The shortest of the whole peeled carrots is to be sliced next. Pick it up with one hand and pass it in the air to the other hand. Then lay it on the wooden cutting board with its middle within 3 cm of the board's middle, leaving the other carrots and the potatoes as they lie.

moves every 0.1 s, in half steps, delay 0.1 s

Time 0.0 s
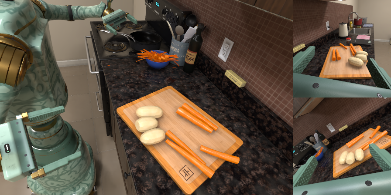C541 R463587309583507555549536421110e381635316 L485576455562507422424528442110e390590534

hold
E500490
E499464
E498431
E497406
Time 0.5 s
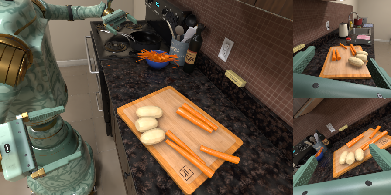C541 R463587310583507555549536421110e381635316 L485576455562507422424528442110e390590534

E497398
E498412
E499443
hold
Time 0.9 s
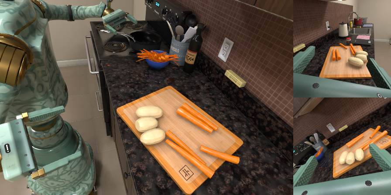C541 R463587310583507555549536421110e381635316 L485576455562507422424528442110e390590534

hold
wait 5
R500498500 L500498500
hold
Re504508494 Le504504503
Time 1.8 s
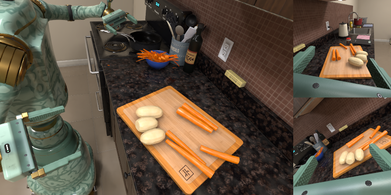C541 R463587310583507555549536421110e381635316 L485576455562507422424528442110e390590534

Re506512489 Le504506505
Re509514487 Le504508505
Re510514484 Le504508505
R497498499e512518483 L497496499e507510506
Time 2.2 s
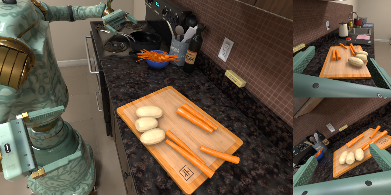C541 R463587310583507555549536421110e382637314 L485576455562507422424528442110e391591535

Re513520481 Le508512507
Re514520478 Le510512507
Re516520477 Le510514507
Re517520474 Le510516507
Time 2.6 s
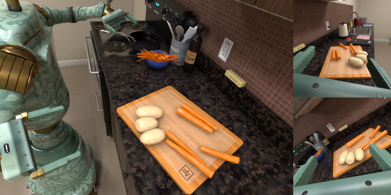C541 R462587309583507555549536421110e385640310 L485576455562507422424528442110e393593536

Re518522472 Le512518507
R499498498e520522471 Le514520507
Re520520471 Le514520507
Re518518472 Le514520507
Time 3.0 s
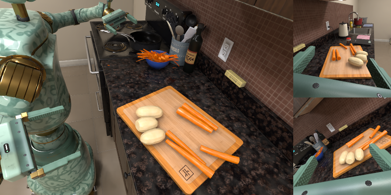C541 R462587310583507555549536421110e389645304 L485576455562507422424528442110e396597538

Re519518474 Le516520506
Re519516474 Le516520506
Re517516474 L498500501e516522506
Re518514476 Le518522505
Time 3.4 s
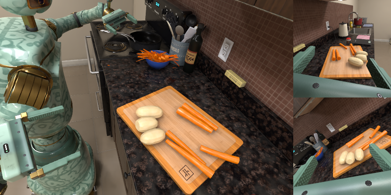C541 R462587310583507555549536421110e392648298 L485576455562507422424528442110e399601539

Re518514476 L499500498e518520505
R499500498e518512478 Le520520504
Re517512479 Le520520504
Re517510479 Le516514506
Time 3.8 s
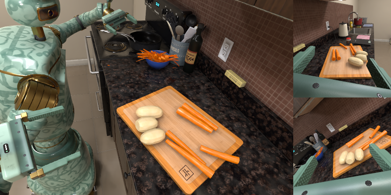C541 R462587309583507555549536421110e396651293 L485576455562507422424528441110e403606540

Re518510481 L498500501e510506507
Re518508483 Le503498507
Re517508483 Le503496505
Re515508484 L500500500e503498505
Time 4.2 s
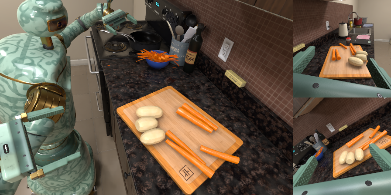C541 R462587309583507555550536421110e400653288 L485576455562507422424528442110e405607541

R502500499e517508485 Le506502504
Re518508487 L501500502e505504502
Re515506489 Le505504502
Re514506491 Le504506500
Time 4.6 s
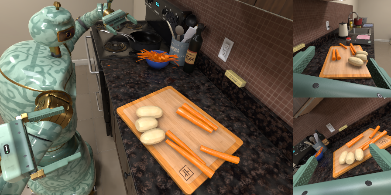C541 R463587309583507555550536421110e403654285 L485576455562507422424528442110e406608542

Re510504493 Le502506499
hold
R500502500e507506497 L500502500e504504500
Re510506498
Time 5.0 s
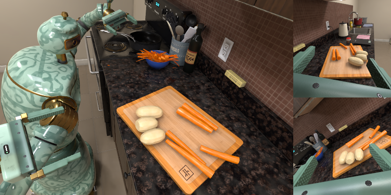C541 R463587309583507556550536421110e405654283 L485576455562507422424528442110e406609542

Re506504499 Le502504499
Re502502499 Le500500500
Re500502500 Le500502500
hold
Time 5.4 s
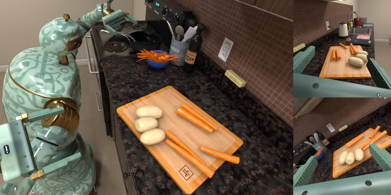C541 R463587309583507556550536421110e406655283 L485576455562507422424528442110e407609542

hold
hold
hold
R525510506498506505495
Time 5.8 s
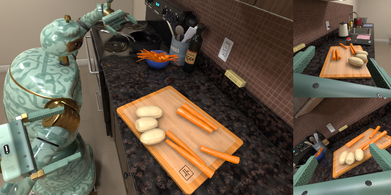C541 R463587309583507556550536421110e406655283 L485576455562507422424528442110e407609542

R553522515494512511489
R576530522492516515500
R591536524491518518495
R599538527490520520500
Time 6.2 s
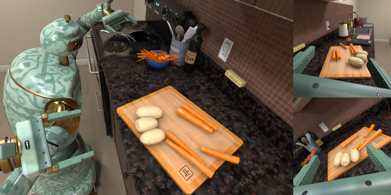C541 R473591312586515549541537417099e406653282 L485576455562507422424528442110e407609542

R599538527488522521494
R597536528490522520500e550446474
R597536528490520520495e586454471
R599536529489520518500e605456475
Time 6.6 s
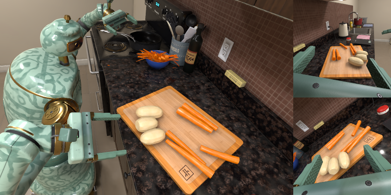C541 R494599318589532534522535409088e412642278 L485576455562507422424528442110e407609542

R599534529489522518495e620456484
R597534528490522520500e626452496
R596534526490522520494e627458507
R597534528490522520500e628458520
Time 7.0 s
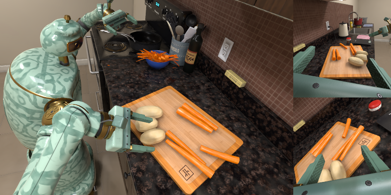C541 R515607324586547518503529404078e436633274 L485576455562507422424528442110e407609542

R597532528489522518495e620460530
R596534526489522518500e608460538
R596538526488522521494e601460546 Le499500498
R593538525488522521500e593458552 Le499500498
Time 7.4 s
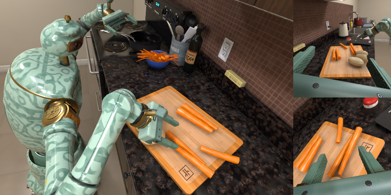C541 R536615329579561500485521403067e461624280 L485576455562507422424528442110e407609542

R592538523489522518495e580456558
R593542520489522518500e572452559 Le500502500
R587544517489520518495e562452562
R570542509491518518500e548458555
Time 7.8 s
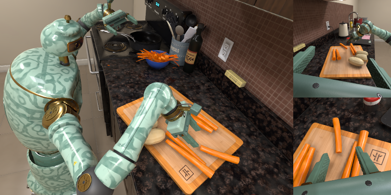C541 R557624334568572483467509406056e479615291 L485576455562507422424528442110e406609542

R552536502493514512500e534468544
R526520499e515482522
R506506499e503494505
hold
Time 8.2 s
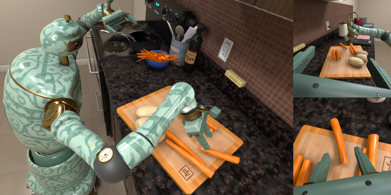C541 R569632335558577473458500409051e487608301 L485576455562507422424528442110e406609542

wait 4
R499498498
hold
hold
hold
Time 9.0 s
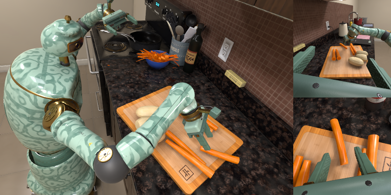C541 R568632335558577473458500409051e487608300 L485576455562507422424528442110e407609542

R510518498
R521538493
R526552490500498500500
R524552491
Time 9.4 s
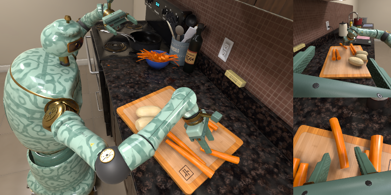C541 R572637334558577473458500409051e487609300 L485576455562507422424528442110e407609542

R517540494
R507526497
R502514499
hold
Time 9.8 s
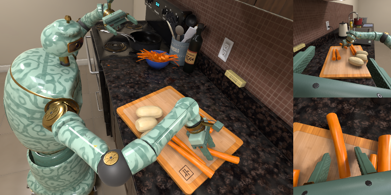C541 R575645333559577473458500409051e488613300 L485576455562507422424528442110e407609542

hold
R500498500501500502460
R500498500501500502460
R497498499500500500470
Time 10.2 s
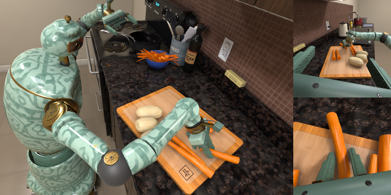C541 R575645333558577474458500409022e489613301 L485576455562507422424528442110e407609542

hold
hold
hold
R493470503499492498500
R486442509496482497500
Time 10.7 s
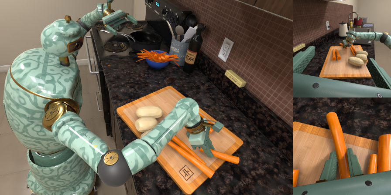C541 R575645333558577474458500409022e488613300 L485576455562507422424528442110e407609542

R475438514495474498500
R470450516495468498500 L499500498500500500495
R465458519494464496500 L508508483504504500500
R460462523492462497500 L516516464510510498493
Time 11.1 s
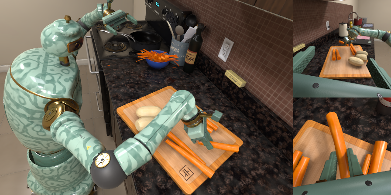C541 R570634336563575482476498403022e484610297 L485576455562507422424528442106e407609542

R456468525493462499500 L526522448514516498500
R455472526495462498500 L533526438516518497495
R452476525494462496500 L533530434518520496500
R450476526494462496500 L533530434520520495495
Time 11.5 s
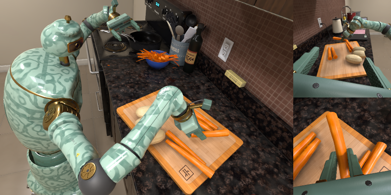C541 R561627341568573497504493400022e478611292 L490581444554514417418534453094e419607539

R448480526493462499500 L536530435520520495500
R446482527493462499500 L536528435518518496494
R447484529494462496500 L536528435518518496500
R445484528494462496500 L536528435518520496495
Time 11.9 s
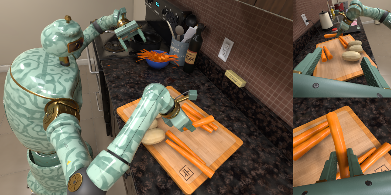C541 R550623347568572513532487406022e473613287 L498588430541525412414542471083e436605530

R445488528495462498500 L537530437518520496500
R445490528493464499500 L535530437518518496494
R445490528493462499500 L534530436518518496500
R444490526495462498500 L534530436518520496495e554492426
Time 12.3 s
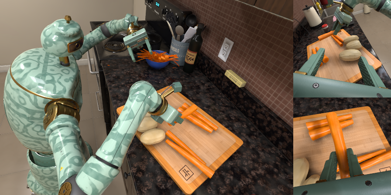C541 R539620353564571528556481419022e469616284 L506594416529536411412547491072e451605517

R442492527495462498500 L534530436518520496500
R442494527494462496500 L530530437517518494494
R442494527492462497500 L528532436517518494500
R444496526493464499500 L526534437518518496495e540512411
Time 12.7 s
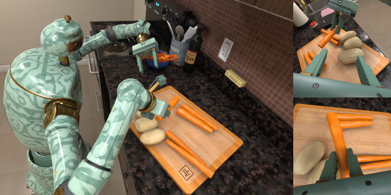C541 R527618359556572542576476439022e466618282 L514601402516547413414550511061e462604500

R453496522496468500500 L519530447515516495500e533522420
R462498518497476499500 L512524459512512497500e523520436
R478498510497486499500 L503514479e512514468
Le505506491
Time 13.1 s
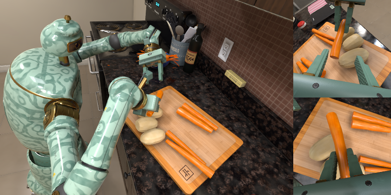C541 R516618364546573551587473460022e465618282 L518608390507557418417549527056e469608483

hold
hold
hold
hold
hold
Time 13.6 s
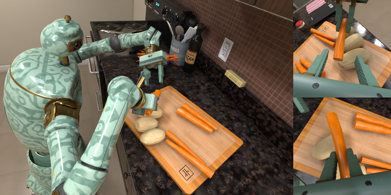C541 R516618364545573551588472462022e465618282 L518609389507557418418549528056e469608482

L498496501
hold
hold
hold
L502512481
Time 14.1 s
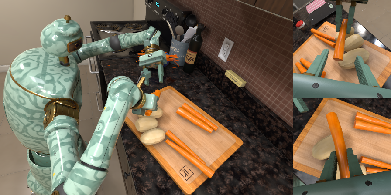C541 R516618364545573551588472462022e465618282 L518609389507557418418549528056e469608482

L506526462
R499500498502500499500 L508534450500498500500
L508532452
L506522462
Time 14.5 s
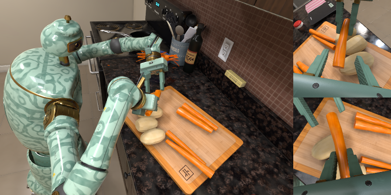C541 R516618364545573551588473462022e465619282 L520614381507557418417549527056e471610477

L503514474
L500506487
hold
hold
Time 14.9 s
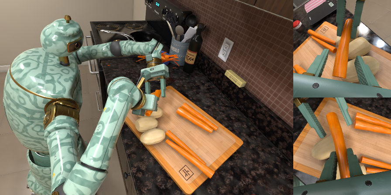C541 R516618364545573552588472462022e464619282 L521617376507557418417549527056e472612472

L498498501499500498460
L498498501500500500460
R498498501 L498498501500500500460
L497498499500500500490
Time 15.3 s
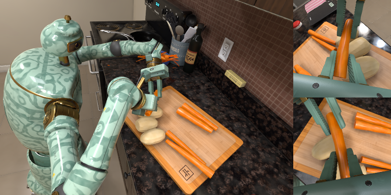C541 R516618364545573552588473462022e464619282 L521617377508557418417549527025e472612472

L497498499500500500490
L497498499500500500490
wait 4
R498500501500500500526
hold
hold
